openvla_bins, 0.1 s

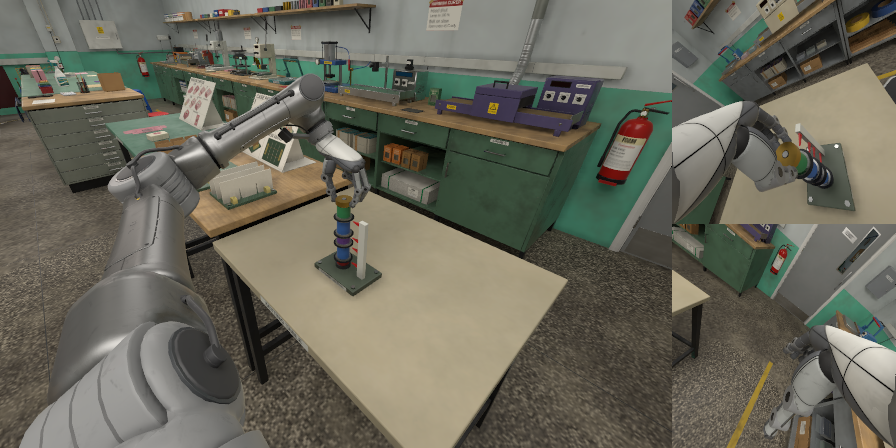R 599 161 124, 0 85 53, 75 -35 56, 104, tips 9 -10 133, 25 112 135, 7 113 135, -11 113 131. L 19 -61 726, 1 85 53, -93 -19 32, 33, tips 14 -25 134, 25 -75 135, 5 -73 135, -11 -47 60. Base. Head 49 32. Camera 1311, 0 -85 -53

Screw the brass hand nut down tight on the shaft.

128 128 128 128 128 128 255 128 128 128 128 128 128 128 128 128 128 128 128 128 128 129 128 143 138 40 128 127 127 128 128 128 128 128 128 128 128 128 128 128 128 128 128
